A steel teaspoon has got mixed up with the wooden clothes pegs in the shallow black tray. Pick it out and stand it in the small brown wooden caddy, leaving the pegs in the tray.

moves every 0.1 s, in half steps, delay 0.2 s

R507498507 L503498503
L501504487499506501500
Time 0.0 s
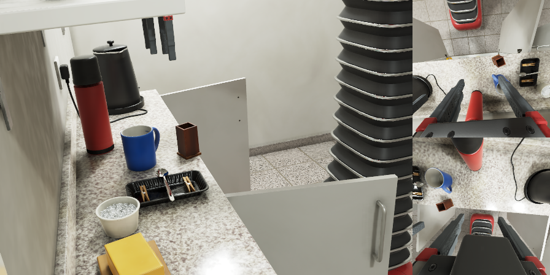C522 R457551551500600500473500596080e496478581 L471552529500600500527500404080e521481527

L497514468496516504500
Re500502503 L494526442492528506500e501516479
L491536424490538507500e505530472
L490542414489544509500
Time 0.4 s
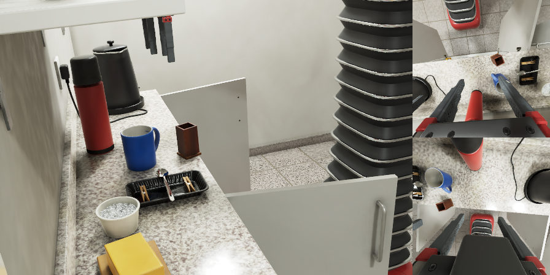C522 R457551551500600500473500596080e496478581 L471553526499600499522500403080e521482526

L489546408488546510500
Re500502503 L492546408486546512500e514532461
L492544405486546512460e518540460
L497544410486548512460
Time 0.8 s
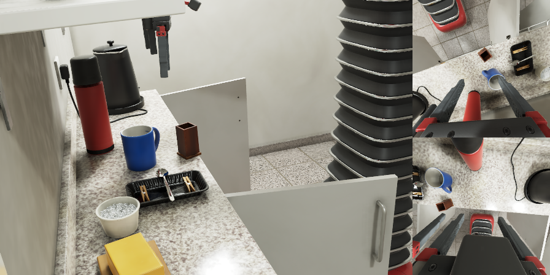C522 R457551551500600500473500596080e496478582 L469560513494600495500495400080e522486521

L498544408485548513460
L499544409485546513460
L502544409484546515500
L504542414482546513500
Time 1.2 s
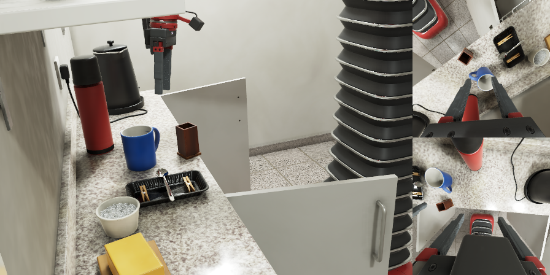C522 R457551551500600500473500596080e496478582 L468567500487599491478488403047e526491514

L505542415481546515500
L508542418481544515500
L510542419481544515500
L513544422478544515500
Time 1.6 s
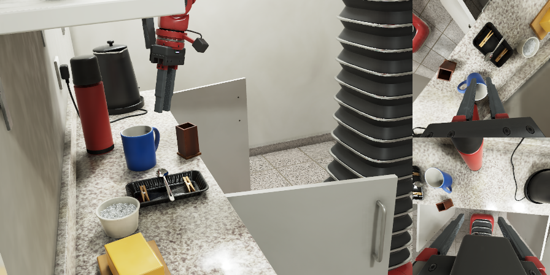C522 R457551551500600500473500596080e496478582 L468574486478597487456478413022e530494507

L516546424478544515500
L519548427475542515500
L521548430475542515500
L524550433474540517500
